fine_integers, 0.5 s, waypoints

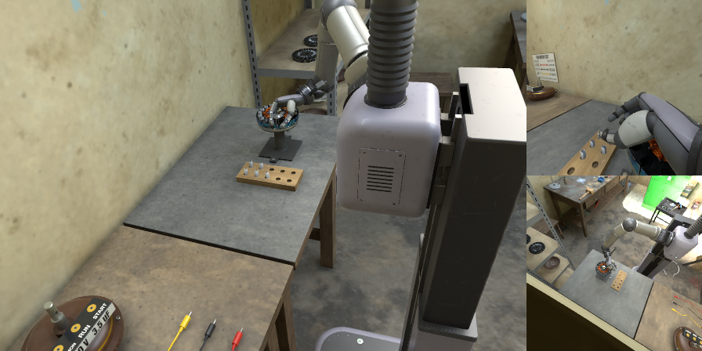R 368 -379 962, 13 81 -57, 97 2 25, 8, tips 13 25 104, 13 54 105, 6 36 62, -9 35 54. Base. Camera 27 625 1586, 30 -73 -61, -95 -30 -11
36765,-37919,96199,-15768,-18381,-10760,796,1264,2455,10426,1262,5377,10549,552,3645,6249,-856,3459,5443,0,0,0

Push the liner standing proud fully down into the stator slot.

36547,-37795,94478,-15708,-18027,-10671,870,1281,2517,10440,1239,5320,10536,468,3671,6228,-749,3338,5700,6,0,1
